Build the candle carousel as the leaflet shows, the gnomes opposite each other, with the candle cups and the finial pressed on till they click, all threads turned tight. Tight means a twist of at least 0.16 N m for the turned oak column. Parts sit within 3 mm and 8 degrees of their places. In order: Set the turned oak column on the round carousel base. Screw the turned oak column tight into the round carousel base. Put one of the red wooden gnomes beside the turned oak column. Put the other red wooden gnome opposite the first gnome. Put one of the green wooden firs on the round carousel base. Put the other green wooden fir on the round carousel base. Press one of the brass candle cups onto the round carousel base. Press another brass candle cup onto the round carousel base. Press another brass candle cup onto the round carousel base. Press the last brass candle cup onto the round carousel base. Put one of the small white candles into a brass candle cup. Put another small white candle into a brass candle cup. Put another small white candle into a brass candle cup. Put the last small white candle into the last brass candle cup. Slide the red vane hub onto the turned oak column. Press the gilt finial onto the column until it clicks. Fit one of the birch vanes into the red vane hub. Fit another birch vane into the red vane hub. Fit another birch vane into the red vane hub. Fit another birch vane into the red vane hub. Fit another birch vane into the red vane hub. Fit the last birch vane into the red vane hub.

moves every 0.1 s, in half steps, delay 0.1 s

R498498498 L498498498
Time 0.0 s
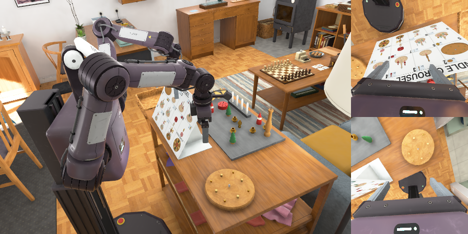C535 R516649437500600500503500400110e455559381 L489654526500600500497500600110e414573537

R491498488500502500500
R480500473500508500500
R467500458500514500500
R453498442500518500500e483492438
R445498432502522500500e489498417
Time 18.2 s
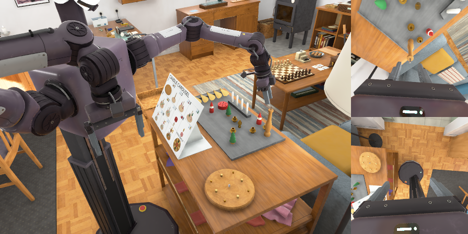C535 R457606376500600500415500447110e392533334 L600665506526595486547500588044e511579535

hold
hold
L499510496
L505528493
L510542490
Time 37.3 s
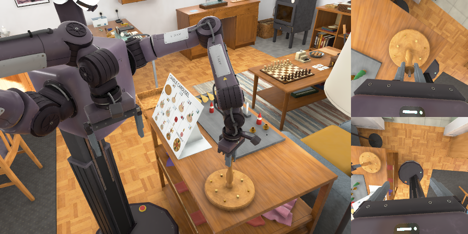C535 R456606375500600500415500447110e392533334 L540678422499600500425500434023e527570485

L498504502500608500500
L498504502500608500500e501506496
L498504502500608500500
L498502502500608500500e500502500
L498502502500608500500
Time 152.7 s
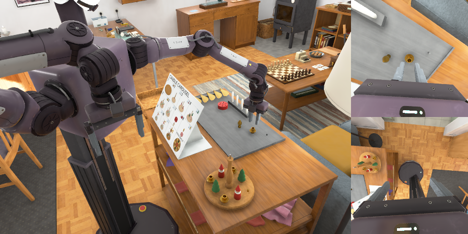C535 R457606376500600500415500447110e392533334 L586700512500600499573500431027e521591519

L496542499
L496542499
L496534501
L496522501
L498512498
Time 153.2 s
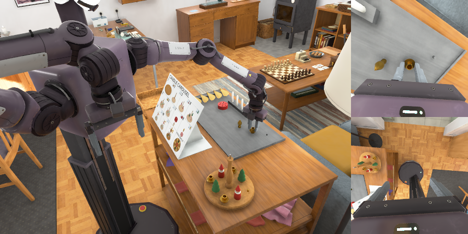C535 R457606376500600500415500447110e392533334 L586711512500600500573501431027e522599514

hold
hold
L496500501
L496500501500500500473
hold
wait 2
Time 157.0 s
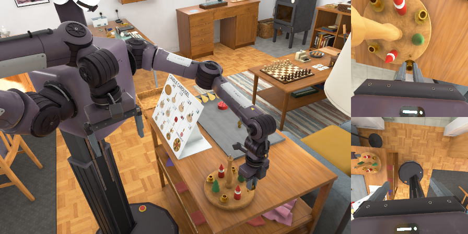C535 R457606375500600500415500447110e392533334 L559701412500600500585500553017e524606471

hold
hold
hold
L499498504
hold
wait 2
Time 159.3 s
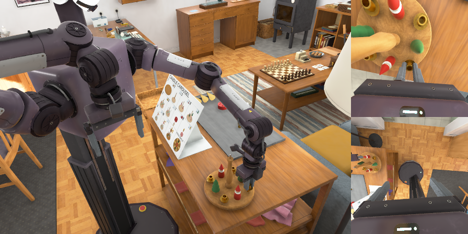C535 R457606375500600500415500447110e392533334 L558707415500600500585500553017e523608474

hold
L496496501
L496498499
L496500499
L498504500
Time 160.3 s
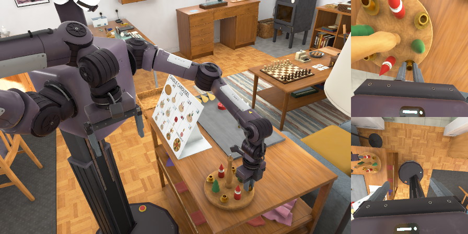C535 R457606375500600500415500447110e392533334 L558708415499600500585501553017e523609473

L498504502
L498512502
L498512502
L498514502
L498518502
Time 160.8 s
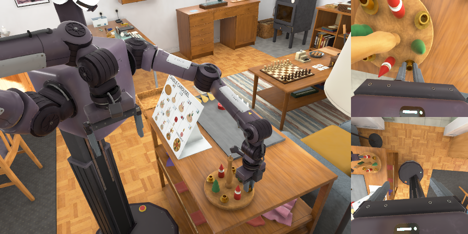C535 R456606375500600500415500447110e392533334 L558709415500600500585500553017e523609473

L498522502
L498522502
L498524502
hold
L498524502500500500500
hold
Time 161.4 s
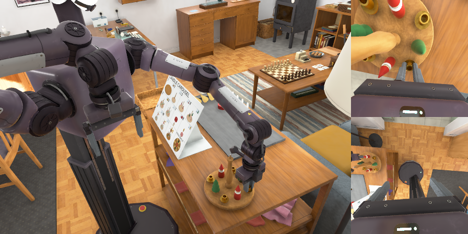C535 R456606375500600500415500447110e392533334 L557709415500600500585500553017e522610472

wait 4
L498512502500500500510e500498498
L498502502500500500509
L498500502
L496496503
L495478503
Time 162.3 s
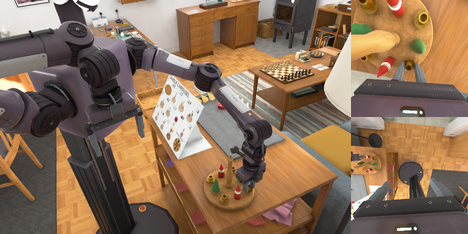C535 R457606375500600500415500447110e392533334 L558709415500600500585500553027e523609472

L496452503
L499424504500504500500
L499410515502510502500
L502416540502516502500e518440537
L503434571505522503500e517428552
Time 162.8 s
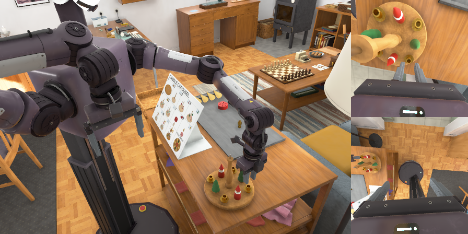C535 R456605375500600500415500447110e392533334 L558694416500600501587500550026e526602478

L503460595505524503500e511432563
L504486607505522503500e505446564
L504498609505522503500e495464566
L504502609504522501500
L504502609504522501500
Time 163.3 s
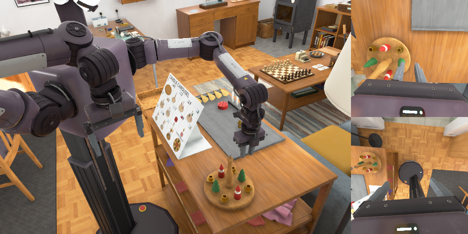C535 R457605375500600500415500447110e392533334 L559685441498600505595500530026e528586497

L504502607504524501500
L506502607504524501500
L506502607506522501500
L504502607506522501500
L506502605504522499500
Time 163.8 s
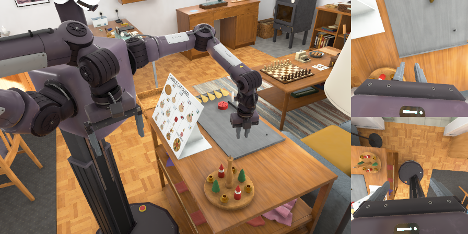C535 R457606376500600500415500447110e392533334 L561686472499600510600500508026e522584518

L506502607504522499500
L506502607506524499500
L504502607506524499500
L506500605506522499500
L506500605506522499500
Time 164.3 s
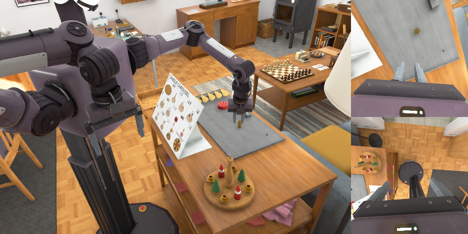C535 R457606376500600500415500447110e392533334 L563687502502599514599500486026e512584535

L506502605506522499500
L506502605504522499500
L506500607504524497500
L506500607505524497500
L504500605505522497500
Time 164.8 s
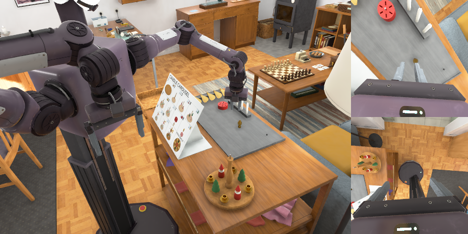C535 R457606376500600500415500447110e392533334 L566688532506598517593500464026e501585546

L506500605505522497500
L506502605505524497500
L507502605504524497500
L507500603504522497500
L506498597504520497500
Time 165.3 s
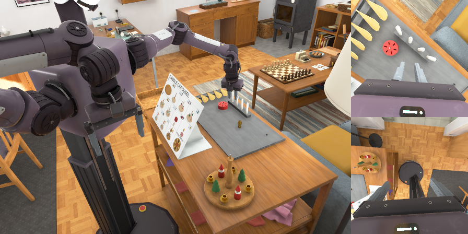C535 R457606376500600500415500447110e392533334 L568689562512597519583500445026e493587551

L503498585504520497500
L503498565503516495500
L501498545504510497500
L499498523
hold
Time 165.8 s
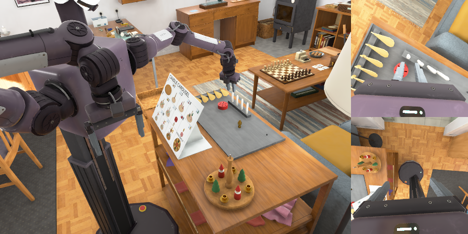C535 R457606376500600500415500447110e392533334 L570689583518597519573500432026e494587551

hold
hold
hold
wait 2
L495498497
hold
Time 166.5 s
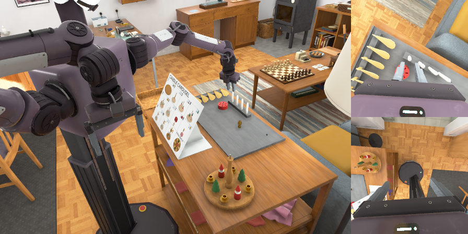C535 R457606376500600500415500447110e392533334 L570689584518597519573500432026e494587551

L498496498
hold
hold
L500514502
L504534507
L508550511
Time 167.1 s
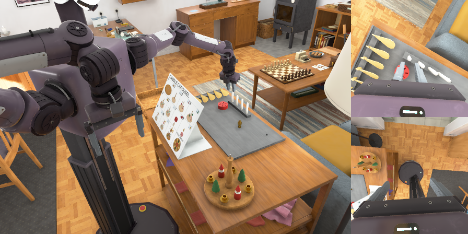C535 R457606376500600500415500447110e392533334 L570690584518597519573500432026e495588550

L511560512
L509556512
L506546509
L501532506500500498500
L498518502
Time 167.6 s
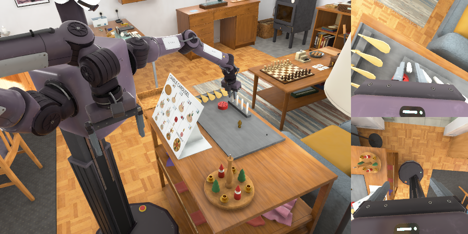C535 R457606376500600500415500447110e392533334 L574706587517597519573500432026e505596540

L498506500
L498500498
hold
L498496498500500500474
hold
hold
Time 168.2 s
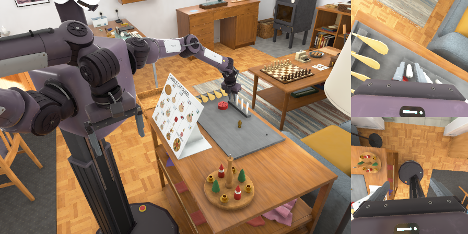C535 R457606376500600500415500447110e392533334 L574709588518597519573500432026e506600539

hold
hold
hold
hold
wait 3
L498488498
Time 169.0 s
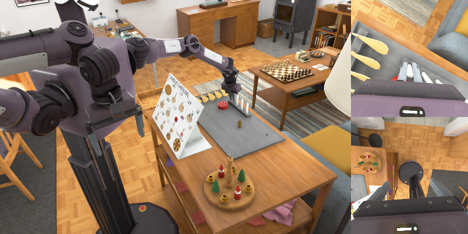C535 R457606376500600500415500447110e392533334 L574709588518597519573500432012e506600538

L498474498500502500500
L498454498500506500500
L496438493500510498500
L490430471500520500500
L485430446500530500500
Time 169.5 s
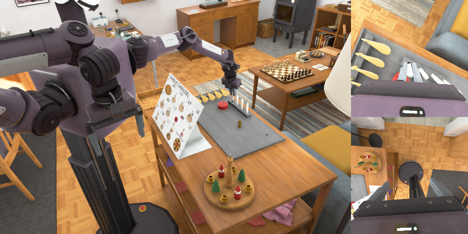C535 R457606376500600500415500447110e392533334 L574698586519596518569500427012e503592544

L482450424500534500500
L479472408498534502500
L479490400498534502500
L479500400500536500500
L477502401500536500500
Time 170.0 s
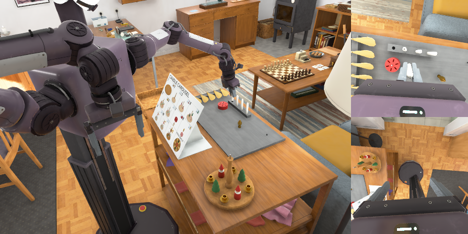C535 R457606376500600500415500447110e392533334 L569689563524597511541500409012e487587554

L477500401498534500500
L477500401498534500500
L477500401500534500500
L477502401500534500500
L479500400498536500500
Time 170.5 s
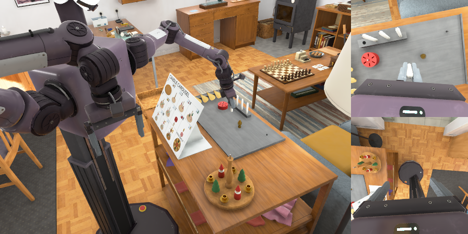C535 R457606376500600500415500447110e392533334 L563690535526597503509500400012e484586556

L477500401498536500500
L475502401500534500500
L477500401500534500500
L477500401500534500500
L475502401500534500500
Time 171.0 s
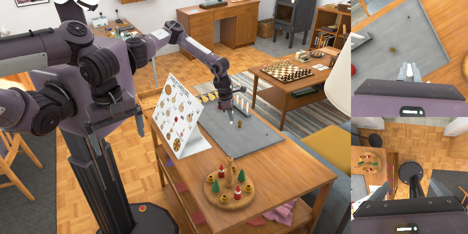C535 R457606376500600500415500447110e392533334 L558690508525597494475500403012e489586554

L475500401498534500500
L475500401498536500500
L478500403500536500500
L478500403500534500500e553502460
L475502401500534500500
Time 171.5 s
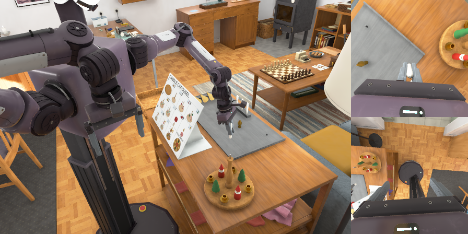C535 R457606376500600500415500447110e392533334 L552691480521597485444500417012e500588546

L475500401500534498500
L474500403498534500500
L477500411498532500500
L479500421500528500500
L483500438500522500500
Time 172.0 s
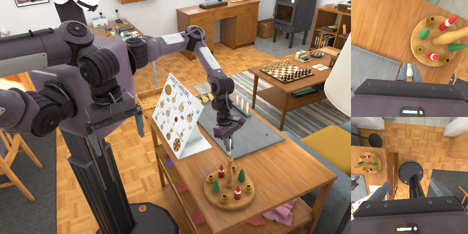C535 R457606375500600500415500447110e392533334 L545692454515597479421499439012e513590533

L487498456500516500500
L493498477
hold
hold
hold
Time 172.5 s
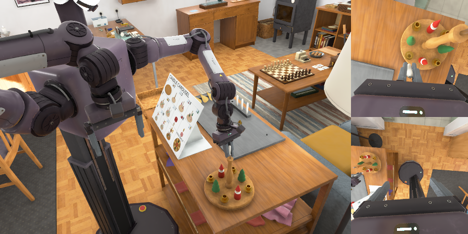C535 R457606375500600500415500447110e392533334 L544692445513597478415499447012e518591525

hold
hold
L500500502
hold
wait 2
L504502489e509498486
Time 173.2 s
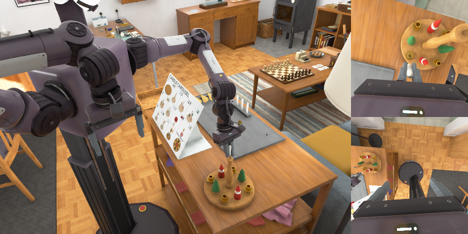C535 R457606375500600500415500447110e392533334 L544692446513597478415499447012e518591525

L510506478e516500470
L513510473e518502468
L511512475
L509512484
L503512493
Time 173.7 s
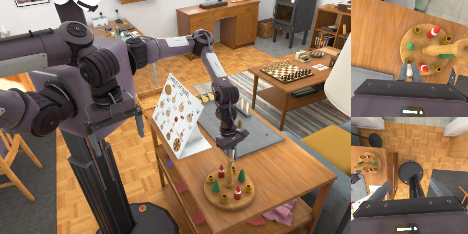C535 R457606375500600500415500447110e392533334 L547695440513597478415499447012e521591519

L500510498
L498508500
L498508500
L498508500
L498504500
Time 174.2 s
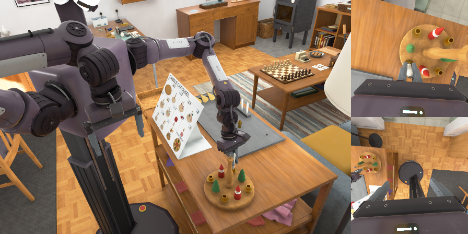C535 R457606376500600500415500447110e392533334 L548698439513597478415499447012e522593517

L498500500
hold
hold
L498506500
L498514500
L498514500
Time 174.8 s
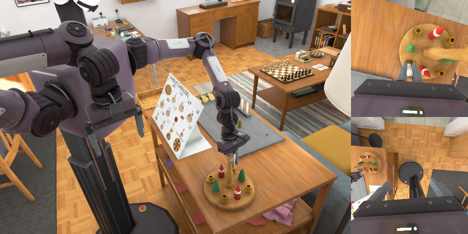C535 R457606375500600500415500447110e392533334 L548699439513597478415499447012e522593517

L498510500
hold
L498502500
hold
hold
L498502500500500500513
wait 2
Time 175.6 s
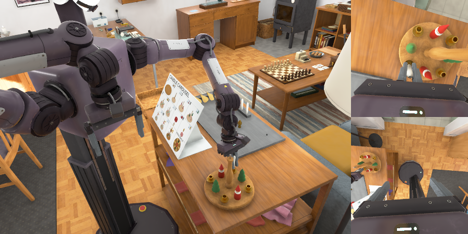C535 R457606375500600500415500447110e392533334 L548702439513597478415500447012e522594516

hold
hold
hold
L495486503
L491464508
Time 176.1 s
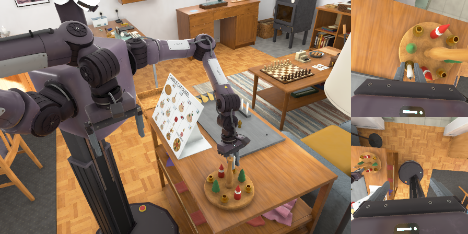C535 R457606375500600500415500447110e392533334 L548702439513597478415499447025e522595516

L491440514
L488420519
L493416534500500500504
L504432558500496500500
L517456580500494500500
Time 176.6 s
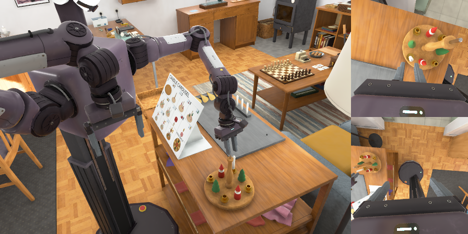C535 R457606375500600500415500447110e392533334 L546684446514597478415500447025e518588526

L525484593500494500500
L533500599500494500500
L535506601500494500500
L535508599502494500500
L533508597502494500500
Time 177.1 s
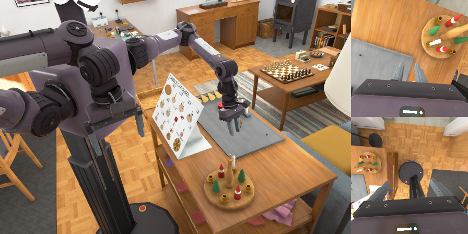C535 R457606376500600500415500447110e392533334 L555681473515596478419500442029e504586543

L533508597500492500500
L533508599500492500500
L533508599500494500500
L535506599500494500500
L535506599502492500500
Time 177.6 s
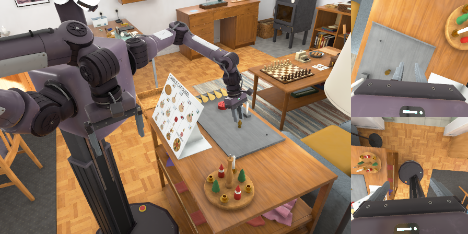C535 R457606376500600500415500447110e392533334 L565684501516597479423499437029e495587550

L533508597502492498500
L533508597500494498500
L533506597500494500500
L534506597502494500500
L533508597502494500500e527500482
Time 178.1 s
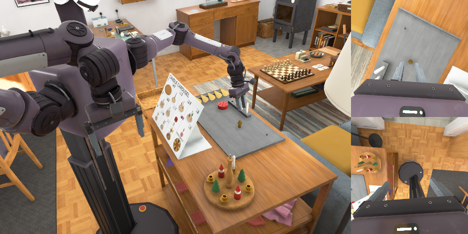C535 R457606376500600500415500447110e392533334 L575686529517597480427499432029e494587550

L532506594500492500500e535500474
L532504585502494498500
L523504573502496498500
L515502554502496500500
L508500531
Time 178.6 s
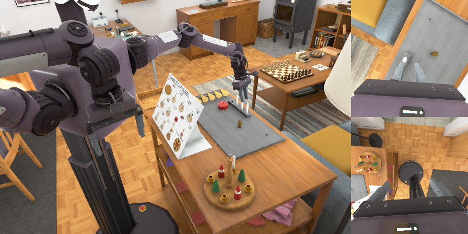C535 R457606376500600500415500447110e392533334 L583689552519597482431500428029e503588544

L502498512
hold
hold
hold
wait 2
L495498497
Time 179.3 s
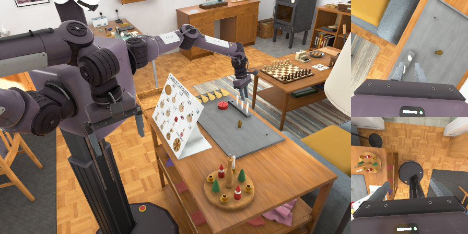C535 R457606376500600500415500447110e392533334 L585689555519597482431500428029e505590541

hold
L496496499
hold
hold
L501514494
L504534491
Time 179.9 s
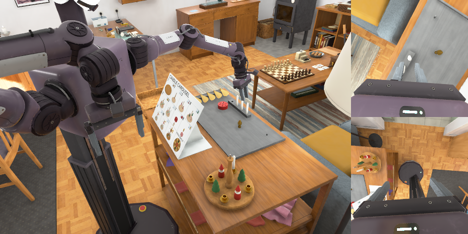C535 R457606376500600500415500447110e392533334 L584689555519597482431500427029e505589542

L508552490
L510560488
L510556488
L506546489500498498500
L502532491
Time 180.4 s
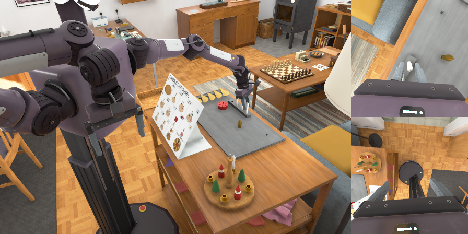C535 R457606376500600500415500447110e392533334 L588705552518597482431500428029e511599534

L501518496500500498500
L500506498
L498500498
hold
L496498499500500500472
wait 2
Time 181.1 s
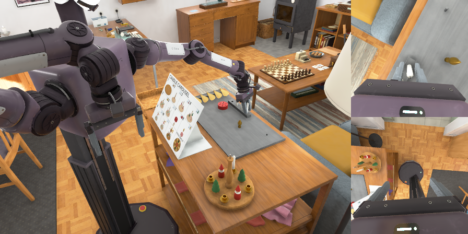C535 R457606376500600500415500447110e392533334 L588709551519596482431500427029e512604530

hold
hold
hold
hold
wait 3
L495494497
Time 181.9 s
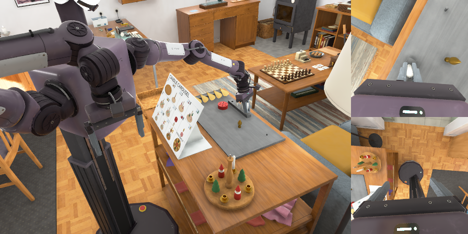C535 R457606376500600500415500447110e392533334 L588709551519596482431500427012e512604530

hold
hold
hold
L498486498
L498474498
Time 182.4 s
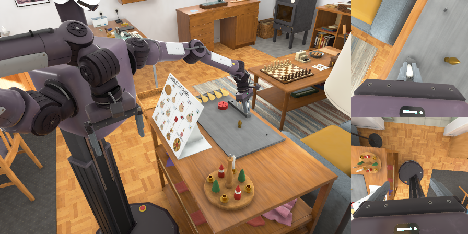C535 R457606376500600500415500447110e392533334 L588708551519596482431500427012e512604530

L494456493
L490444482
L482448453
L472462422
L468478405
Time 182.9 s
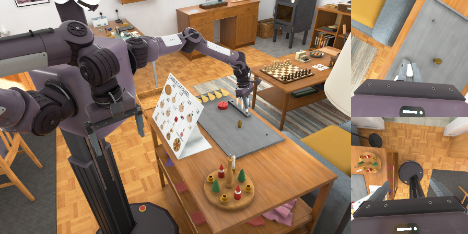C535 R457606376500600500415500447110e392533334 L586697544520596482432500427012e508593539

L467490401
L469494400
L469494400
L467496403
L467496403
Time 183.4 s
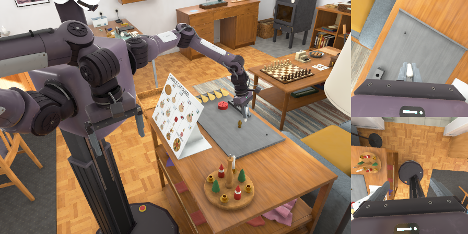C535 R457606376500600500415500447110e392533334 L578695516519596482432500427012e501589545

L465494401
L465494401e520494486
L462496404e521496481
L459494409
L445498413
